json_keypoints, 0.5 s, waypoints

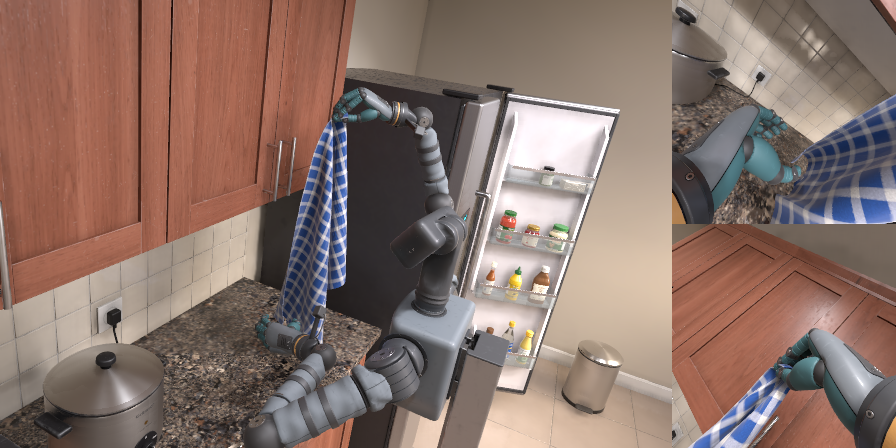R 407 -140 1701, 76 39 -52, 33 45 83, 0, tips 15 44 124, 23 50 126, 5 48 126, -13 47 121, -27 49 109. L 434 -16 1157, 48 -84 -24, -87 -50 0, 63, tips 15 -8 124, 21 -85 126, 4 -86 125, -13 -86 122, -28 -88 109. Camera -118 1004 1886, 37 -86 -35, -89 -43 14
{"right": {"points": [316.0, -187.0, 1763.3, 403.8, -144.2, 1692.9, 410.4, -135.2, 1709.4], "thumb": [15.0, 43.9, 123.6], "index": [22.5, 50.1, 125.6], "middle": [4.7, 47.9, 125.7], "ring": [-12.5, 47.1, 121.2], "little": [-27.0, 49.3, 109.5]}, "left": {"points": [376.5, 84.7, 1185.5, 398.6, -36.9, 1156.5, 470.3, 4.2, 1156.7], "thumb": [15.1, -8.0, 124.4], "index": [20.9, -85.3, 125.8], "middle": [4.1, -85.9, 125.3], "ring": [-12.9, -85.7, 121.9], "little": [-28.0, -88.3, 109.0]}}

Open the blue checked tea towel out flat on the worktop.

{"right": {"points": [315.8, -186.8, 1763.5, 403.7, -144.2, 1693.1, 410.3, -135.1, 1709.6], "thumb": [21.3, 81.2, 100.8], "index": [17.8, 26.5, 113.7], "middle": [5.0, 35.3, 118.2], "ring": [-12.5, 47.8, 121.1], "little": [-27.9, 49.9, 109.4]}, "left": {"points": [376.5, 84.7, 1185.5, 398.7, -36.8, 1156.5, 470.2, 4.1, 1156.6], "thumb": [15.3, -7.5, 124.6], "index": [20.9, -85.5, 125.8], "ring": [-13.4, -86.6, 122.4], "little": [-27.9, -88.4, 109.0]}}
